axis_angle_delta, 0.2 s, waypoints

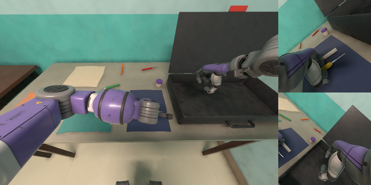R 463 -275 183, 1 -5 -100, 98 17 0, 15, tips 17 26 106, 17 68 108, 6 44 74, -10 40 66. L 437 -41 0, 0 3 -100, -100 1 0, 4, tips 18 -33 106, 19 -59 108, 6 -45 64, -10 -43 57. Base. Head 0 49. Camera 176 0 472, 66 0 -75, 0 -100 0

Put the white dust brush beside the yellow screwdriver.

right position: 0.0 0.0 0.0; rotation: -0.39 0.15 -0.91 0.1; gripper: 1.5; thumb: 0.0 0.0 0.0; middle: 0.0 0.0 -0.1; ring: 0.0 0.0 0.0
left position: 0.0 0.0 0.0; gripper: 0.0; thumb: 0.0 -0.2 -0.2; index: 0.1 0.4 -0.2; middle: 0.0 0.0 0.0; ring: 0.0 0.0 0.0
